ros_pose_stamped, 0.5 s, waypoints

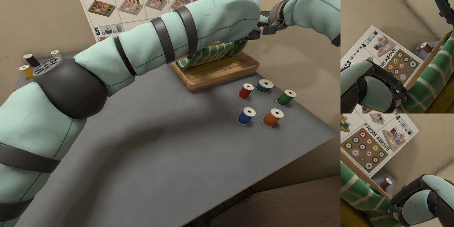R 793 -251 100, 31 12 -94, 89 32 33, 0, tips 14 38 102, 18 49 106, 4 49 105. L 724 -92 107, 32 6 -94, -93 -17 -33, 0, tips 13 -37 102, 18 -47 105, 3 -47 104. Base. Head 0 28. Camera 305 -2 314, 60 0 -80, 0 -100 0
right_pose: {position: {x: 0.7932, y: -0.2510, z: 0.1003}, orientation: {x: 0.566, y: 0.807, z: 0.139, w: 0.095}}
right_gripper: {position: 0.0000}
right_thumb: {thumb_x: 0.0140, thumb_y: 0.0375, thumb_z: 0.1022}
right_index: {index_x: 0.0177, index_y: 0.0492, index_z: 0.1060}
right_middle: {middle_x: 0.0044, middle_y: 0.0485, middle_z: 0.1049}
left_pose: {position: {x: 0.7236, y: -0.0923, z: 0.1073}, orientation: {x: -0.756, y: 0.633, z: -0.106, w: 0.129}}
left_gripper: {position: 0.0000}
left_thumb: {thumb_x: 0.0131, thumb_y: -0.0372, thumb_z: 0.1021}
left_index: {index_x: 0.0185, index_y: -0.0468, index_z: 0.1054}
left_middle: {middle_x: 0.0030, middle_y: -0.0468, middle_z: 0.1036}
base: {forward: 0.0000, left: 0.0000, turn_left: 0.000}
head: {pan: 0.000, tilt: 0.489}

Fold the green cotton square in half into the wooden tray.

right_pose: {position: {x: 0.7919, y: -0.2515, z: 0.0993}, orientation: {x: 0.570, y: 0.815, z: 0.087, w: 0.060}}
right_thumb: {thumb_x: 0.0185, thumb_y: 0.0677, thumb_z: 0.0829}
right_index: {index_x: 0.0158, index_y: 0.0207, index_z: 0.0904}
right_middle: {middle_x: 0.0036, middle_y: 0.0370, middle_z: 0.0987}
left_pose: {position: {x: 0.7220, y: -0.0931, z: 0.1072}, orientation: {x: -0.760, y: 0.641, z: -0.069, w: 0.081}}
left_thumb: {thumb_x: 0.0181, thumb_y: -0.0671, thumb_z: 0.0823}
left_index: {index_x: 0.0156, index_y: -0.0215, index_z: 0.0910}
left_middle: {middle_x: 0.0038, middle_y: -0.0375, middle_z: 0.0987}
base: {forward: 0.0001, left: 0.0000, turn_left: 0.000}
